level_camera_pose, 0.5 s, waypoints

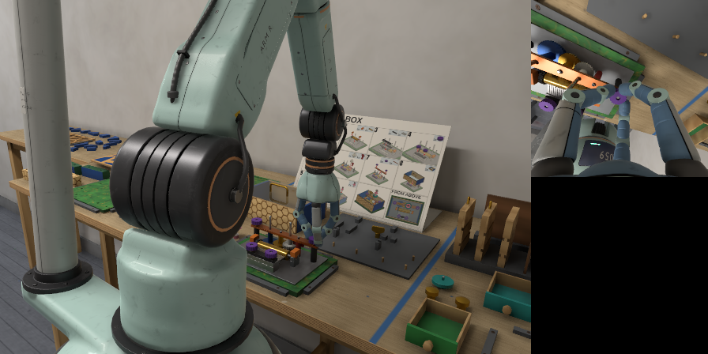R 113 391 812, 0 100 0, 74 0 -67, 16, tips 0 -16 145, 12 1 144, -11 16 145. Base. Camera 466, 0 30 95, 100 -1 0
R528598453500600500574500433016t500500500i500500500m500500500 B500500500

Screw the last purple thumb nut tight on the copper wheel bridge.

R528598452500600500557500418012t501520488i475507488m516465480
